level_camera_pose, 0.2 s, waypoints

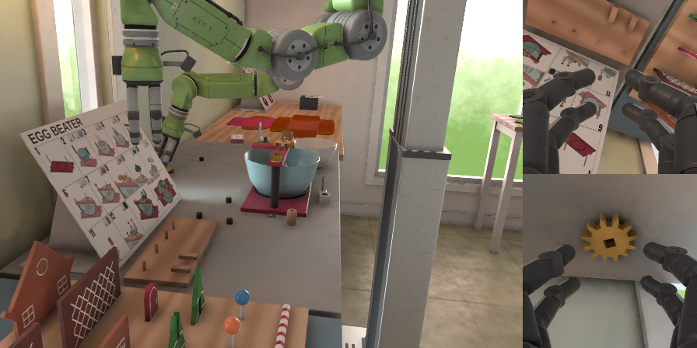R -306 406 1384, -34 94 1, -1 0 -100, 62, tips 18 -39 146, 18 39 146, -18 39 146, -18 -39 146. L -201 183 786, 0 100 0, 26 0 -97, 27, tips 19 21 147, 18 -21 147, -18 -21 147, -18 21 147. Base. Camera 1269, 1 31 95, 100 -3 0
R424601596466594501499500400062t500500500i500500500m500500500r500500500 L450546446500600500526500403027t500500500i500500500m500500500r500500500 B500500500

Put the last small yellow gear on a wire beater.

R422605596465594501499500400062t500501500 Lm500499500
